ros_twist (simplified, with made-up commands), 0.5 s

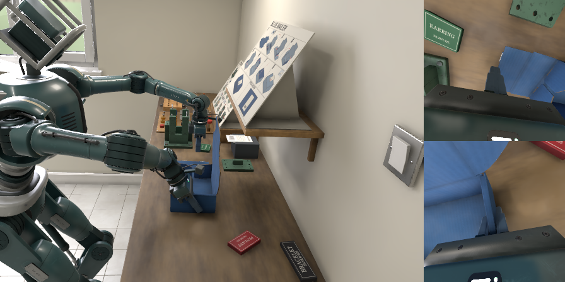R 531 -136 821, 54 -5 -84, -10 -100 -1, 9. L 571 247 858, -1 0 -100, -4 -100 0, 0. Base. Camera 390 -1093 1487, 16 90 -40, 99 -15 7

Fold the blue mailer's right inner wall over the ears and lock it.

right_twist: {linear: {x: 0.000, y: 0.000, z: 0.000}, angular: {x: 0.00, y: 0.00, z: 0.00}}
right_gripper: {position: 0.007}
left_twist: {linear: {x: 0.001, y: 0.005, z: -0.019}, angular: {x: 0.00, y: 0.00, z: -0.06}}
left_gripper: {position: 0.000}
cmd_vel: {linear: {x: 0.000, y: 0.000}, angular: {z: 0.000}}
